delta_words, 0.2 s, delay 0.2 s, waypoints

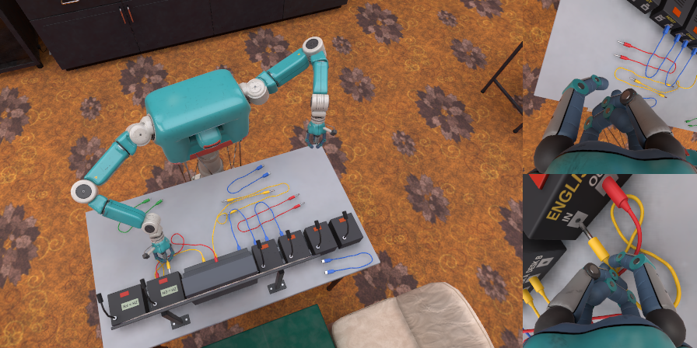R -406 1625 412, 18 84 -51, -29 54 79, 0, tips 0 18 96, 7 0 121, 0 -16 69, -8 0 121. L 258 1366 863, 1 91 -42, 0 -42 -91, 0, tips 0 -18 96, 12 0 123, 0 16 68, -12 0 123. Base. Camera 1659, 1 88 47, 100 -1 0

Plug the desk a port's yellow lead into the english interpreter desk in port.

R right 2 down 2 near 6 open 1t500506489i492500495m500499508r509500495 L right 0 tipaway 0 open 1t500494489i500500500m500500508r500500500 B500500500
